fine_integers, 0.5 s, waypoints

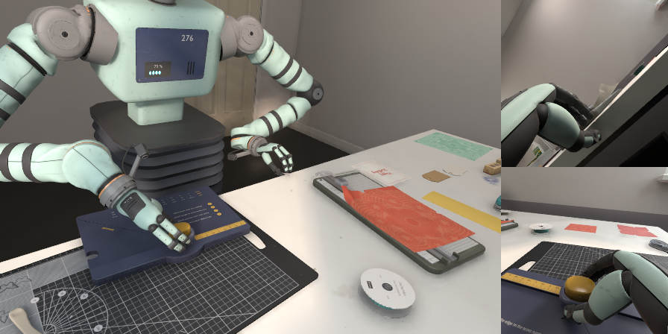R 473 -158 773, 16 65 -74, 98 -16 8, 38, tips 13 13 104, 17 64 105, 4 65 105. L 332 232 742, 79 7 -62, -61 -5 -79, 17, tips 13 -25 104, 18 -54 105, 3 -54 105. Camera 911 -357 1143, -70 56 -43, 60 80 7
47331,-15788,77292,-19555,-17178,-8219,3843,1276,1347,10424,1742,6409,10541,396,6490,10543,33161,23172,74238,-17364,15959,-7792,1678,1288,-2460,10412,1769,-5383,10498,317,-5412,10496

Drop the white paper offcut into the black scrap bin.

47288,-15773,77268,-19692,-17043,-8254,2339,1384,3298,10025,1713,5085,10208,387,5875,10433,34072,23185,74218,-17375,15987,-7762,1716,1298,-2429,10419,1773,-5400,10502,319,-5493,10454
